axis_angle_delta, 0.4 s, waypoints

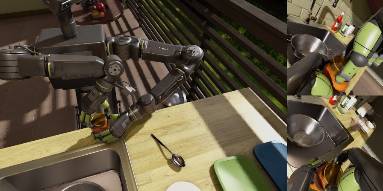R 371 85 117, -1 -1 -100, 50 -86 0, 52, tips 15 12 124, 25 80 125, 5 80 125, -10 40 62, -21 39 56. L 367 75 66, -32 -87 -37, -94 34 0, 59, tips 15 -9 124, 21 -82 125, 4 -84 125, -13 -86 122, -28 -81 109. Camera 828 183 706, -68 12 -73, 18 98 -1

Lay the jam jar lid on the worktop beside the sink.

right position: 0.0 -0.1 0.0; rotation: 0.01 0.01 1.00 43.7; gripper: 3.8; thumb: 0.4 4.4 -1.4; index: -0.3 -2.4 -0.5; middle: 0.0 -2.3 -0.7; ring: 0.0 0.0 -0.4; little: 0.0 0.0 -0.3
left position: 0.0 0.0 0.2; rotation: 0.01 -0.45 0.90 0.4; gripper: 4.3; thumb: 0.1 -4.3 -1.0; index: 0.0 2.4 -0.4; middle: 0.0 1.3 -0.3; ring: 0.0 0.6 -0.1; little: 0.0 0.2 0.0
